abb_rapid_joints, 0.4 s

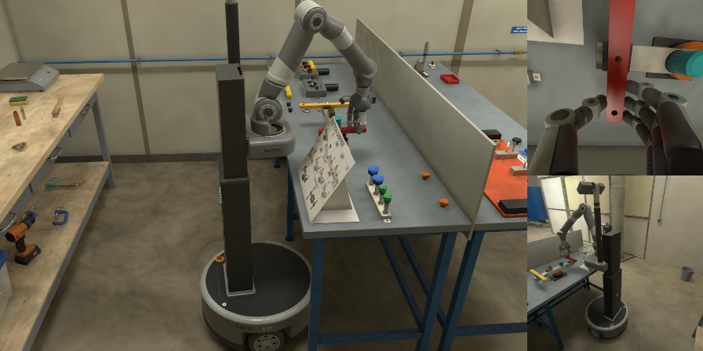R joints 10 19 26 119 -22 51 -79, 498 111 164, -1 4 -100, 7 100 4, 24, tips 0 -24 175, 30 23 178, 0 23 177, -30 22 178. Torso joints 808. Base. Camera -217 -1758 1078, 12 85 -51, 99 -15 -1
MoveAbsJ [10.2,19.2,25.8,119.3,-21.7,50.8,-78.8], vmax, fine, tool0;
g_MoveTo 23.9;
Set_thumb [0.0,-24.2,174.6];
Set_index [30.3,23.2,178.0];
Set_middle [0.0,22.9,177.4];
Set_ring [-30.3,22.5,177.6];
Set_torso [808.1];
Set_base [0.0,0.0,0.0];

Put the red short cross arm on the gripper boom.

MoveAbsJ [9.8,20.4,25.5,119.4,-22.0,49.7,-78.0], vmax, fine, tool0;
g_MoveTo 9.0;
Set_thumb [0.0,-0.2,164.6];
Set_index [30.3,6.3,172.1];
Set_middle [0.0,8.3,172.5];
Set_ring [-30.3,7.4,173.5];
Set_base [0.1,0.0,0.0];
